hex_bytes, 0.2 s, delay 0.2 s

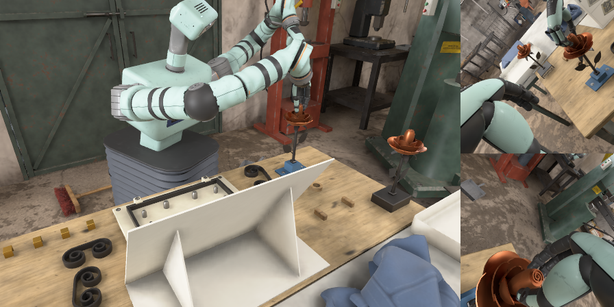R 221 342 962, 0 100 0, 55 0 83, 19, tips 13 21 105, 18 55 105, 3 51 106. L 242 244 1226, 0 100 0, -51 0 86, 77, tips 13 6 104, 18 -84 105, 3 -84 105. Base. Camera 576, 0 47 88, 100 -1 0

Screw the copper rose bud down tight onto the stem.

8087FE7FA80C800CB4F7280181B7F47F77DB7F680C7ED7FC8048037FE800800800091800800800800800800800800800800800800
